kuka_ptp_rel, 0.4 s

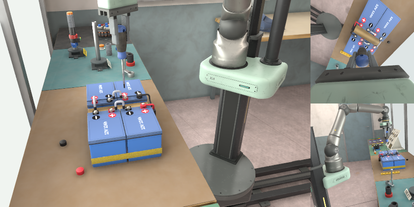R joints -24 33 -61 87 -151 -78 -124, 544 -156 1078, 0 0 -100, 100 -9 0, 32. Torso joints 485. Camera 1133 392 1312, -70 -51 -50, -58 81 -1

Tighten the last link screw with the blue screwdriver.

PTP_REL {A1 -0.21, A2 0.63, A3 0.55, A4 2.64, A5 0.79, A6 2.98, A7 -8.20}
GRIP(1.0)
